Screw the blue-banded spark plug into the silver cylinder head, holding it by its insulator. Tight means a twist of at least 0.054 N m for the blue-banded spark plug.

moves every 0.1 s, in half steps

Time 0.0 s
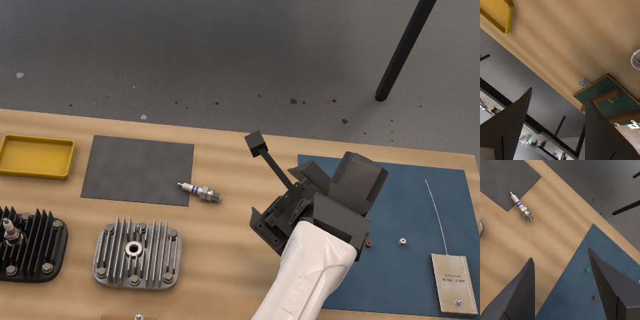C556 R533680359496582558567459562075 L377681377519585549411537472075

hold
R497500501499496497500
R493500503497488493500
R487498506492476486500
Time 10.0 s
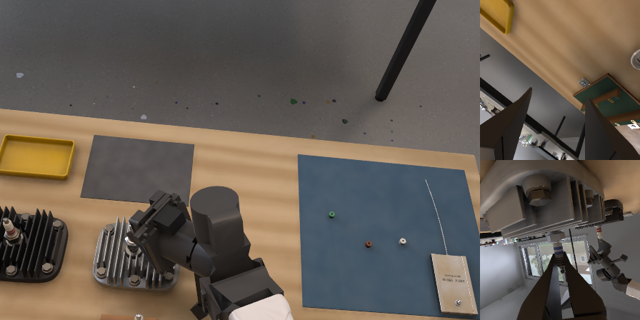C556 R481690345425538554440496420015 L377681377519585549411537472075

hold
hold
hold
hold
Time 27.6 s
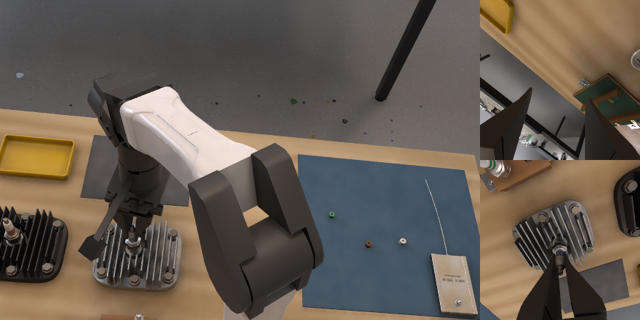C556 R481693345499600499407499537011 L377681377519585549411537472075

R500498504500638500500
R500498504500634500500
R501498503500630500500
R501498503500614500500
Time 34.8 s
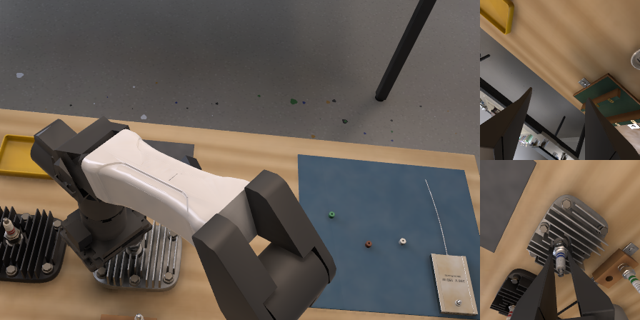C556 R482693345499600500575501434021 L377681377519585549411537472075

R500500500501394498488
R498500499500468500500
R499500497500546500500
R501500498499604502500
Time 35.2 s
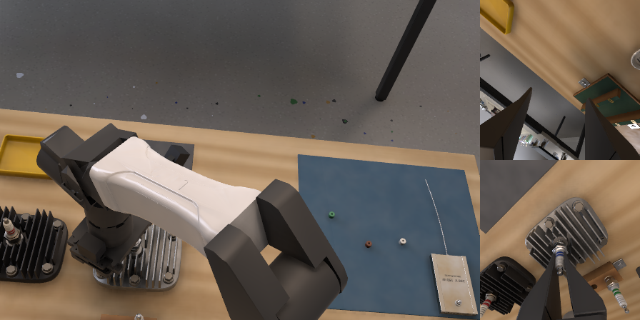C556 R482693345499600500581501441011 L377681377519585549411537472075

R501500498498628499500
R501500498498636499497
R498500499498638499500
R498500499499636502500
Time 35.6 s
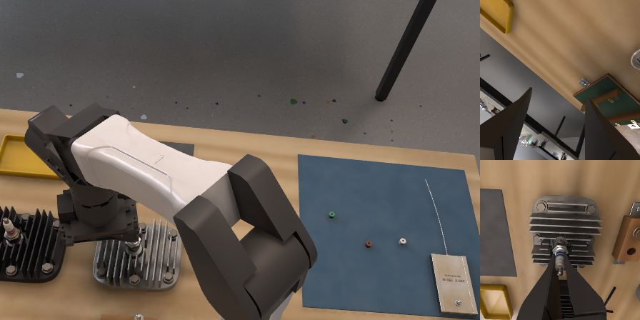C556 R482693345499600500518500402011 L377681377519585549411537472075

R498500499499638502500
R499500502500636500500
R499500502498640499500
R499500502497640501500
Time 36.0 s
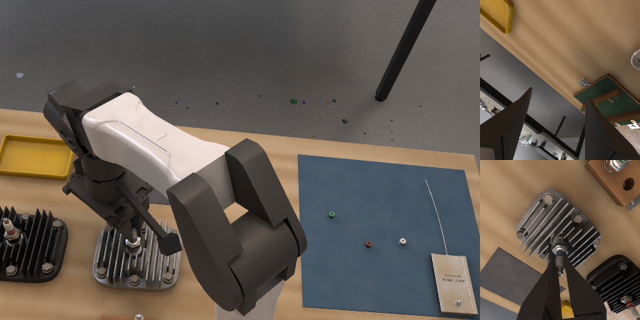C556 R482694344499600500426499432011 L377681377519585549411537472075

R499500502499638502500
R501500503498636499500
R501500503498638499500
R501500503498638499500
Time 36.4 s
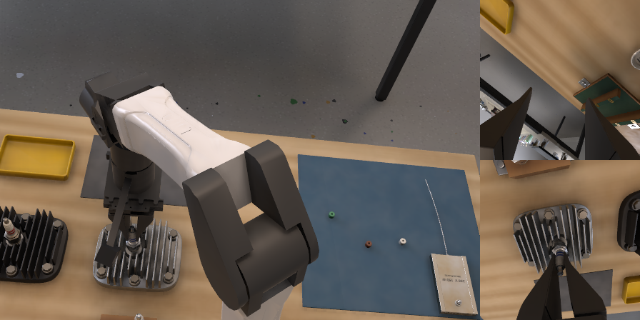C556 R481694345499600500401499515011 L377681377519585549411537472075

R501500503500638500500
R502498504500638500500
R501498505500636500500
R502498504498628499500
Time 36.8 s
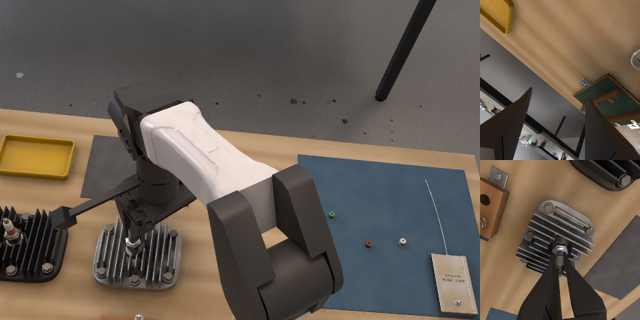C556 R481694345499600500449500586011 L377681377519585549411537472075

R501498503500612500500
R501498503500574500500
R502498501500536500500
hold
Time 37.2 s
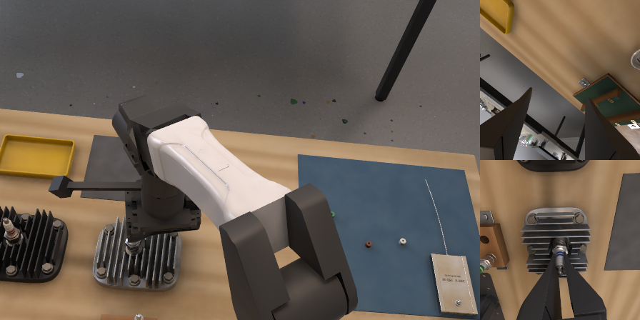C556 R481694345499600499489500599011 L377681377519585549411537472075

hold
R502498501503460499510
R502498501503418499500
R502498501502384501500
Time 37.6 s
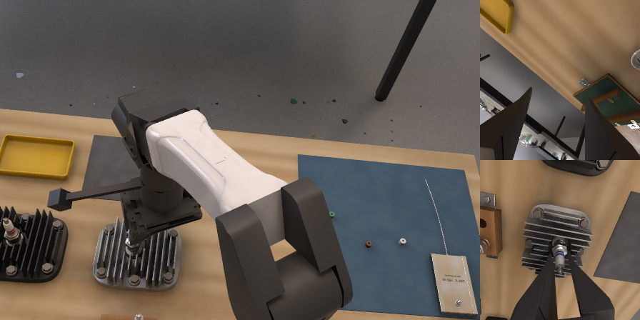C556 R481694345499600500458499591021 L377681377519585549411537472075

R500500500500370500500
R501498498503364499500
R503498499503364499500
R501500498503364499500
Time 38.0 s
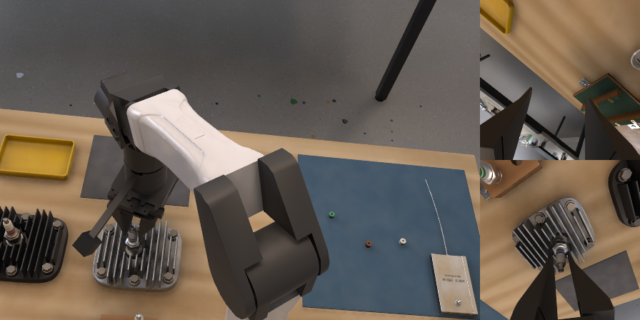C556 R481693345499600500407499536021 L377681377519585549411537472075

R500502500501362498500
R500502500501364498500
R502502501501362498500
R502500501502364501500
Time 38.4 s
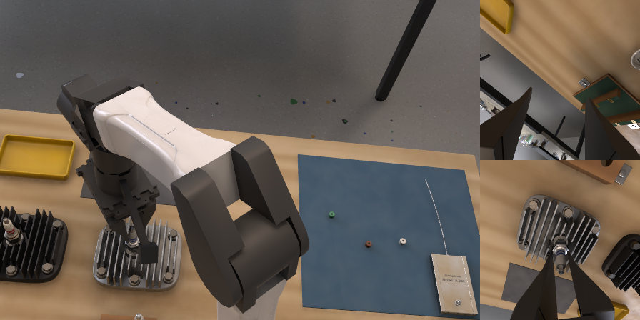C556 R481694345499600500413499450021 L377681377519585549411537472075

R500500500502362501500
R500500500503362499500
R502500501503364499500
R502500501501364498500
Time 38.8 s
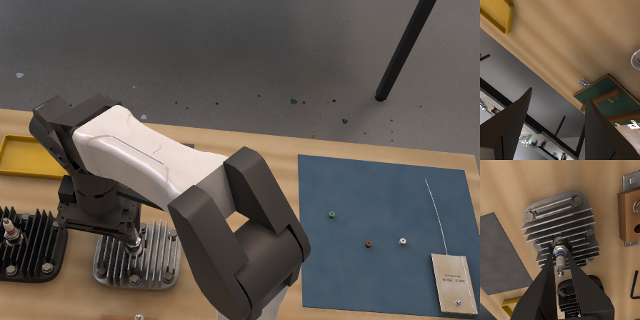C556 R482694345499600500485500401021 L377681377519585549411537472075

R500502500501364498500
R499502502503362499500
R501500503502362501500
R499498502502370501500
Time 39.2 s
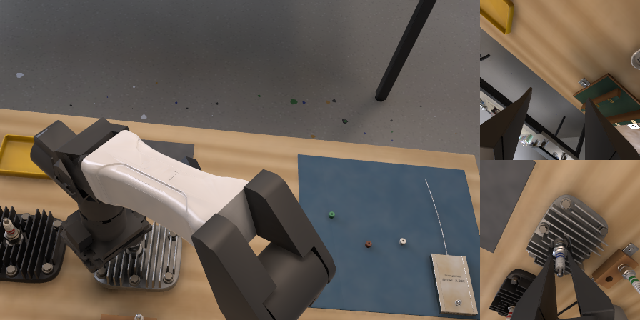C556 R482694345499600500567501426021 L377681377519585549411537472075

R498500499502394501488
R498500499500466500500
R500500500500546500500
R500500500498604499500
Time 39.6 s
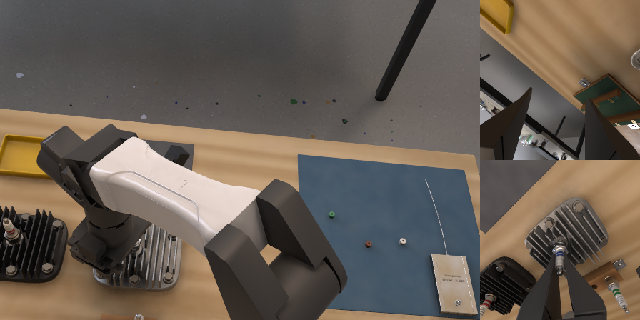C556 R482694345499600500586501448011 L377681377519585549411537472075

R501500498498628499497
R501500498498636499500
R498500499500638500500
R498500499500638500500
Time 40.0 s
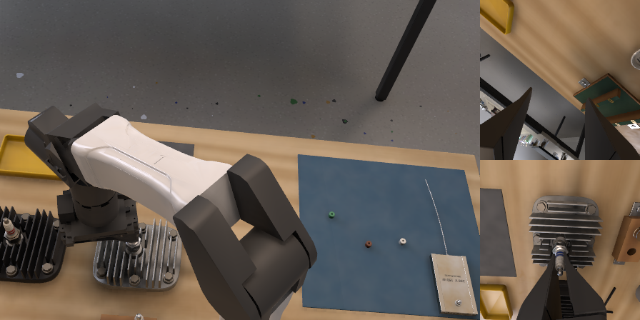C556 R482694345499600500508500400011 L377681377519585549412537472075

R497500501499640502500
R497500501499640502500
R499498502497638501500
R498498503498636499500
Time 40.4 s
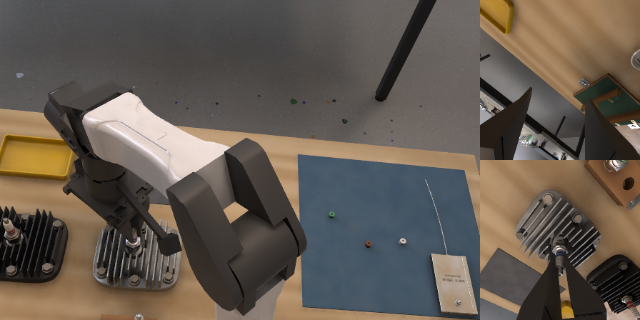C556 R482694344499600499426499432011 L377681377519585549411537472075

R498498503500636500500
R498498503500636500500
R500498504500638500500
R500498504500638500500
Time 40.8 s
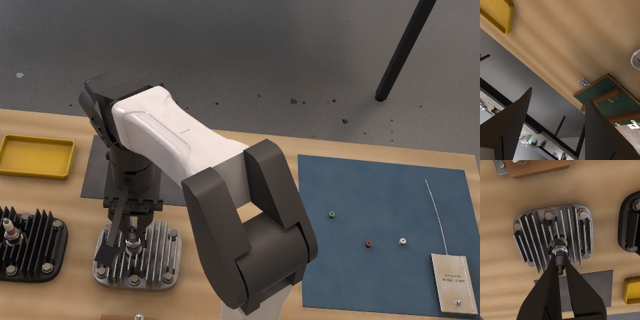C556 R481694345499600499401499515011 L377681377519585549411537472075

R500498504500638500500
R501498505500638500500
R502498504500636500500
R502498504500630500500
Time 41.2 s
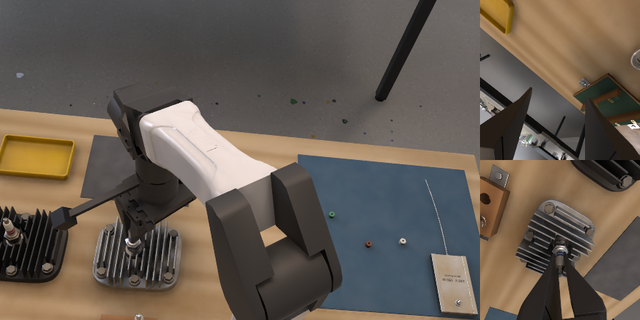C556 R481694345499600500440500580011 L377681377519585549411537472075

R503498502500616500500
R503498502500576500500
hold
hold
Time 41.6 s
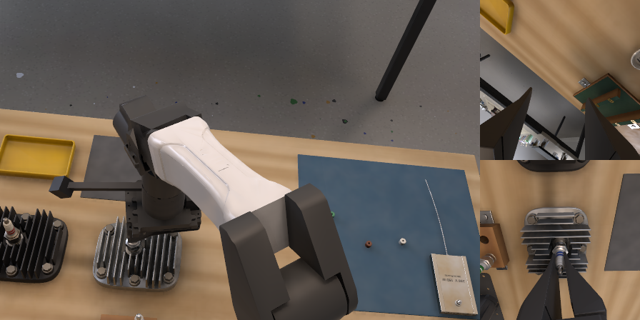C556 R481694345498600499488500599011 L377681377519585549411537472075

hold
R502498501503462499510
R502498501503420499500
R501498498503384499500
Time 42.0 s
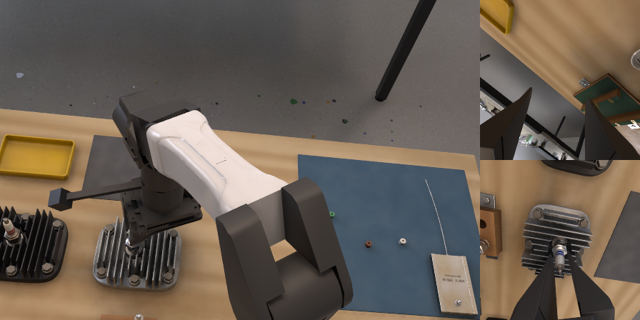C556 R481694345498600500458499591021 L377681377519585549411537472075

R501500498501370498500
R503500499501366498500
R502500501503362499500
R502500501503360499500
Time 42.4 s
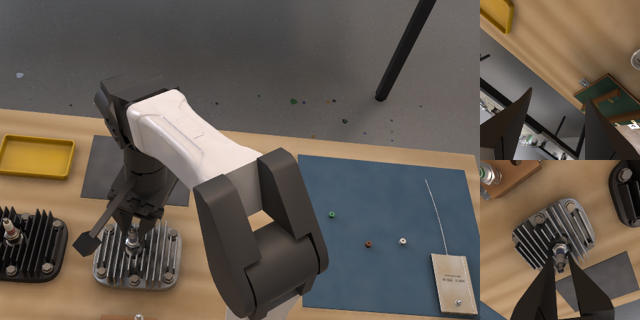C556 R481694345499600500403499526021 L377681377519585549411537472075

R502502501503362499500
R503502499501362498500
R503500499501362498500
R502500501503362499500
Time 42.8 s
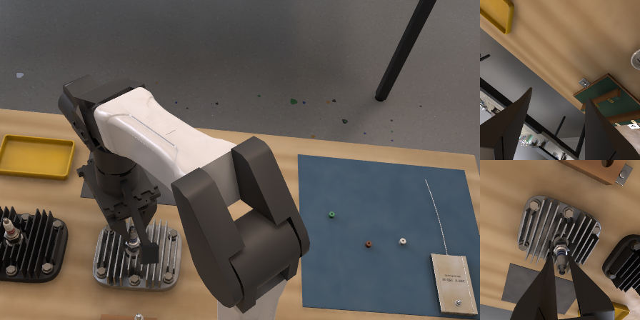C556 R482694345499600500419499441021 L377681377519585549411537472075

R502502501503362499500
R500502500503362499500
R499500502501364498500
R499500502501364498500
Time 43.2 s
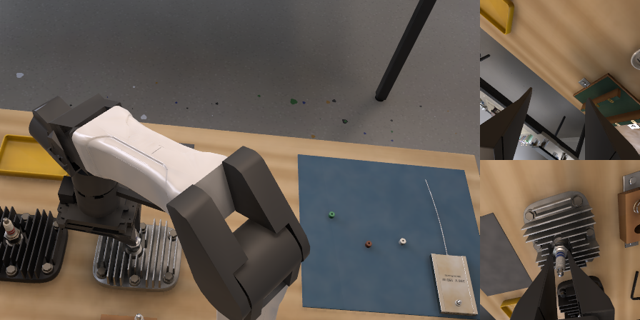C556 R482694345499600500485500401021 L377681377519585549411537472075

R499500502502364501500
R502500501502362501500
R502500501502364501500
R500500500503372499500
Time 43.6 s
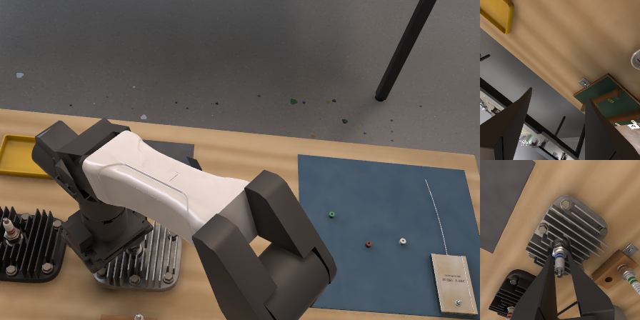C556 R482694345499600500575501433021 L377681377519585549411537472075

R497500501503394499488
R498500499500466500500
R498500499500546500500
R501498498498606499500
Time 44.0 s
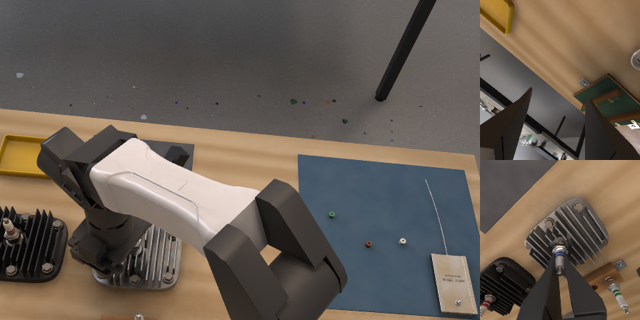C556 R482694345499600500581501441011 L377681377520585549411537472075

R501498498498628499500
R501498498498636499497
R498500499499636502500
R497500501499638502500
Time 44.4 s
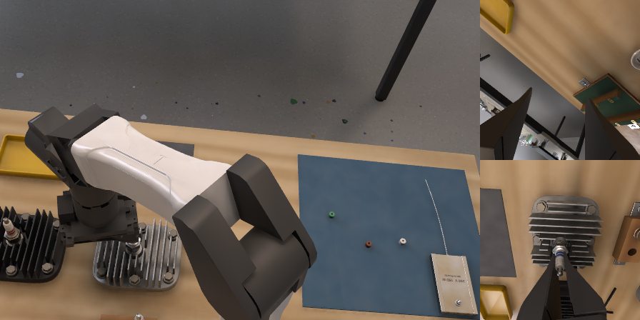C556 R482694345499600500507500400011 L377681377519585549412537472075

R497500501500638500500
R497500501498638499500
R499500502499640502500
R499498502499640502500
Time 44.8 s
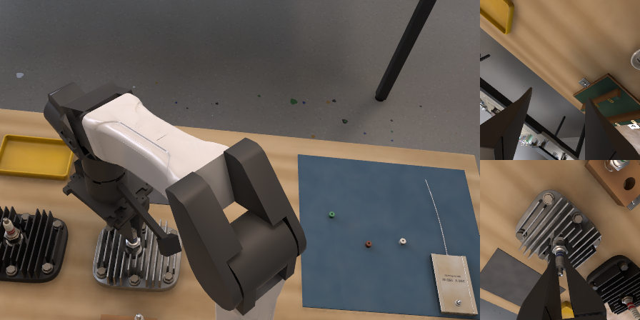C556 R482694344499600500426499433011 L377681377519585549411537472075

R499498502500638500500
R500498504498636499500
R500498504498636499500
R500498504500638500500
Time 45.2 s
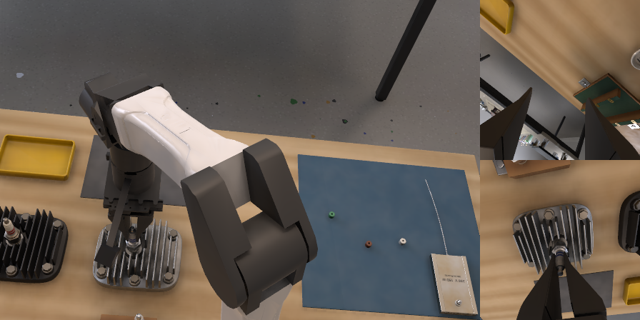C556 R481694345499600499400499504011 L377681377519585549411537472075

R500498504500638500500
R500498504500638500500
R500498504500636500500
R501498503500628500500
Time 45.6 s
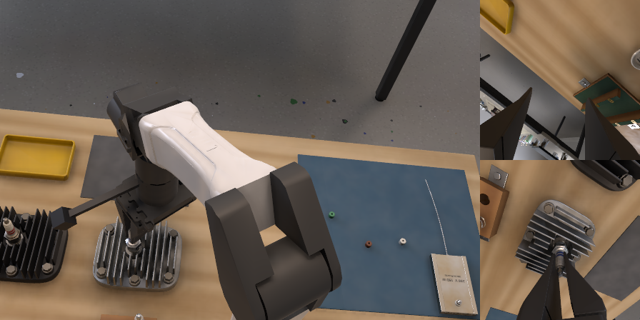C556 R481694345499600499449500586011 L377681377519585549411537472075

R502496504500614500500
R502496504502576501500
R501496503502536501500
hold
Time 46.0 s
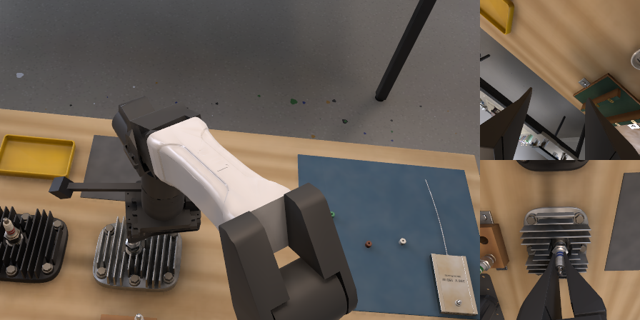C556 R481694345499600500489500599011 L377681377519585549411537472075

hold
R501496503502460501510
R501496503502418501500
R501496503503384499500
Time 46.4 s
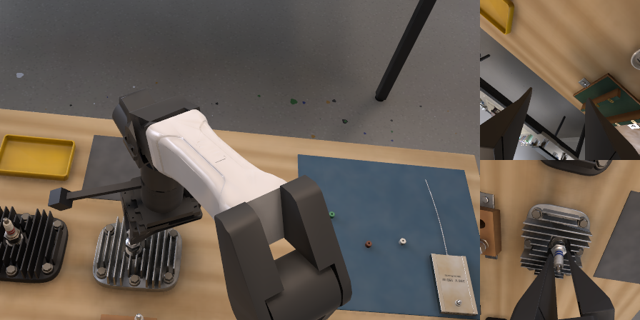C556 R481694345499600500458499591021 L377681377519585549411537472075

R501500498503370499500
R501502498503364499500
R501502498501362498500
R500500500501362498500
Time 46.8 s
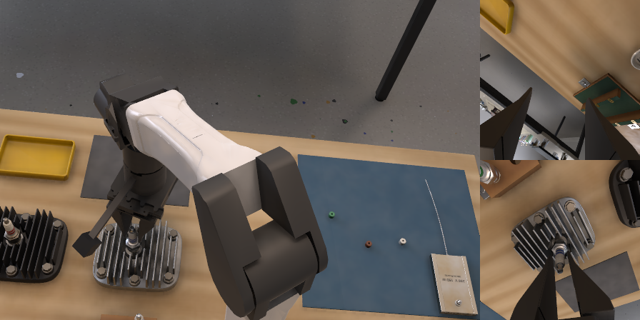C556 R481694345499600500404499526021 L377681377519585549411537472075

R500500500501362498500
R500500500502360501500
R500500500502360501500
R503500499503364499500
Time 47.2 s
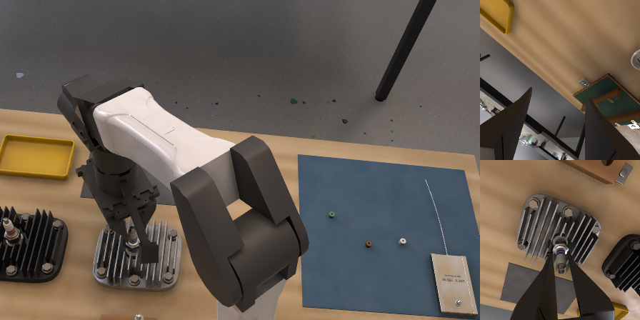C556 R481694345498600500419499441021 L377681377519585549411537472075

R503500499503364499500
R502500501501362498500
R502500501501362498500
R502500501503362499500
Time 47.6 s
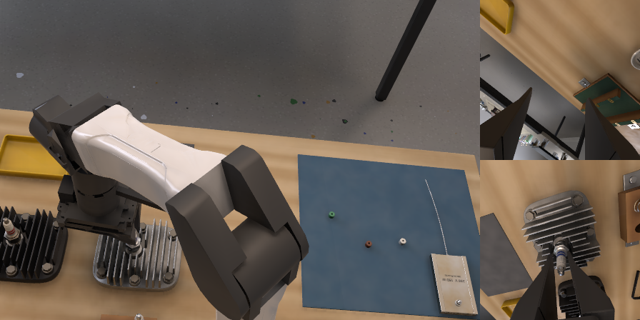C556 R482694345499600500484500401021 L377681377519585549411537472075

R502500501502362501500
R501500503502364501500
R499500502503364499500
R499498502503370499500
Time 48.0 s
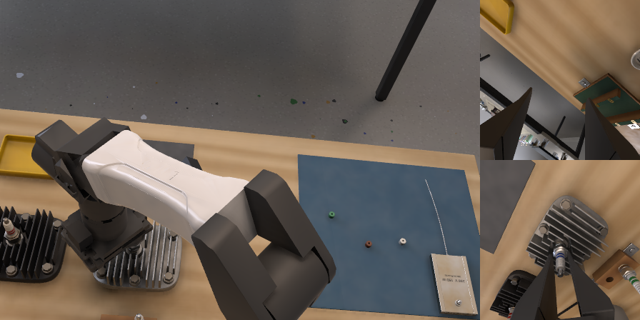C556 R482694345499600500575501433021 L377681377519585549411537472075

R498500499501392498488
R498500499500466500500
R499500497500546500500
R501500498499604502500
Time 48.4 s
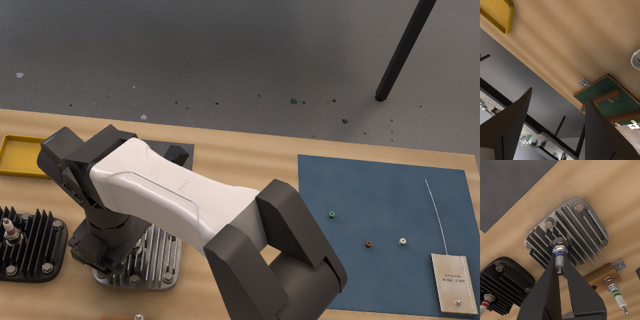C556 R482694345499600500581501442011 L377681377520585549411537472075

R501500498497630501500
R500500500498638499497
R498500499498640499500
R497500501500638500500
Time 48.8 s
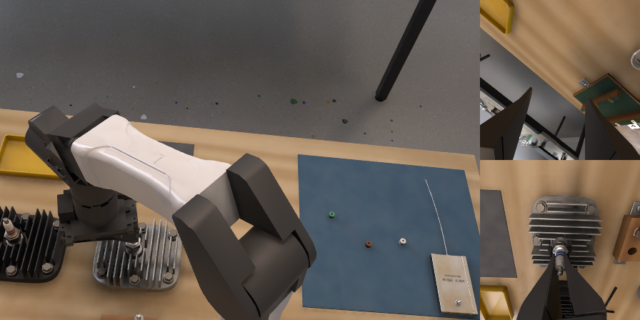C556 R482694345499600500517500401011 L377681377519585549411537472075

R497500501500636500500
R497500501499636502500
R496500502499638502500
R498500503500638500500
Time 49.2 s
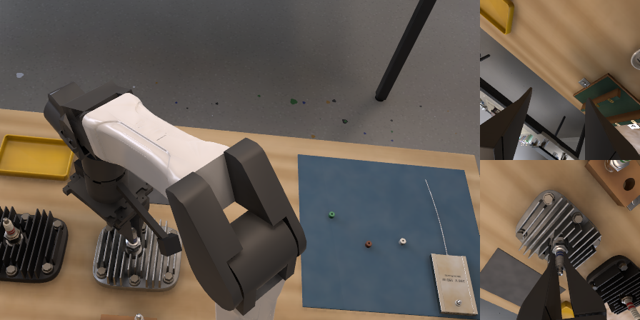C556 R482694344499600500426499432011 L377681377519585549411537472075

R498500503500638500500
R498500503500638500500
R498500503499638502500
R500500504499638502500
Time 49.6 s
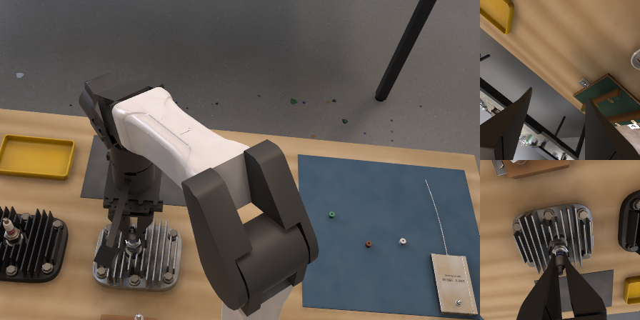C556 R481694345499600500400499504011 L377681377519585549411537472075

R500500504500636500500
R500498504500638500500
R501498503500636500500
R502498504499628502500
